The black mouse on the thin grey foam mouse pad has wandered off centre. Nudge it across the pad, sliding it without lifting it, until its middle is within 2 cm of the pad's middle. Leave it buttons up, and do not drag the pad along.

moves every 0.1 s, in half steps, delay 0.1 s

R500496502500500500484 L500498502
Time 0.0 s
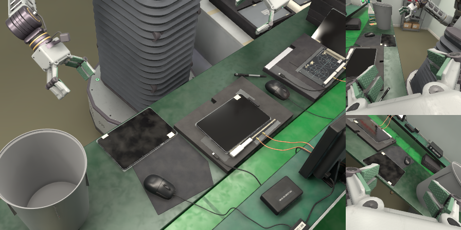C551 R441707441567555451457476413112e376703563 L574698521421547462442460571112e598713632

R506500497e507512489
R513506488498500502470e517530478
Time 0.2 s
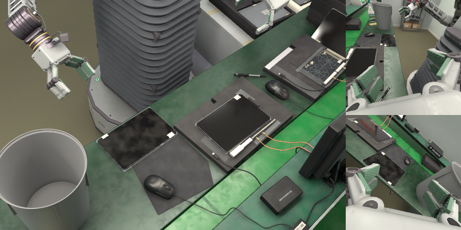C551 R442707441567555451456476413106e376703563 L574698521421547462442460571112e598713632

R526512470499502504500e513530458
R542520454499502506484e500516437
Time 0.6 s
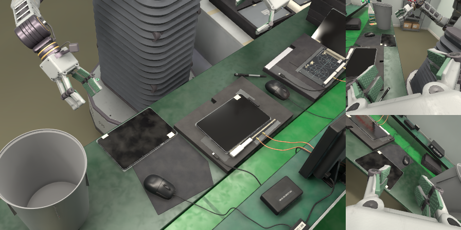C551 R451713431564558450457473414064e378708550 L574698521421547462442460571112e598713632

R567534426501504510500
R567534425502504512476
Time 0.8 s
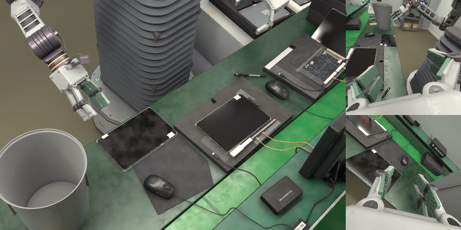C551 R458717423562560449457472414049e378708538 L574698521421547462442460571112e598713632

R567534425504506512500
R569532426506506513476
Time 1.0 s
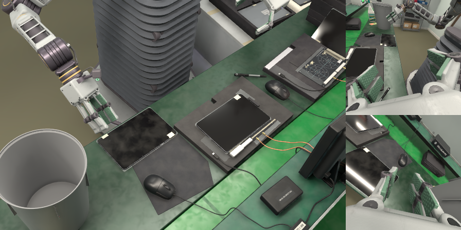C551 R465721414558564449457472415032e379707526 L574698521421547462442460571112e598713632

R567530428508504513500
R562528433510504513500
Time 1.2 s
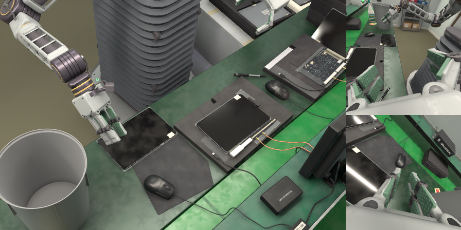C551 R473725406554568451457472414017e381705513 L574698521421547462442460571112e598713632

R555524440512504511484
R544518452510504511500
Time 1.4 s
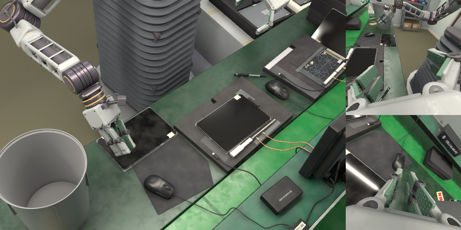C551 R480728399550573453457474414008e385701501 L574698521421547462442460571112e598713632

R535512463509502509500
R532510467509502507500e524460434
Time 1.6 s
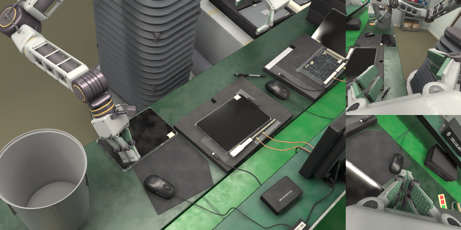C551 R484730394547576455457476413000e388698493 L574698521421547462442460571112e598713632

R530512470509502507500e528462438
R528510470509502507500
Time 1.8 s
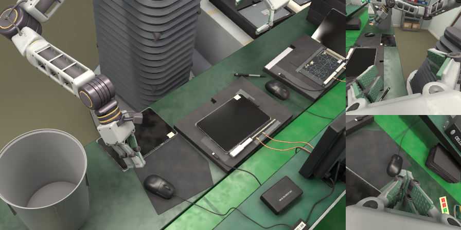C551 R487732390544579458457477413000e391693487 L574698521421547462442460571112e598713632

R527508472507502507500
R525508473507502507500
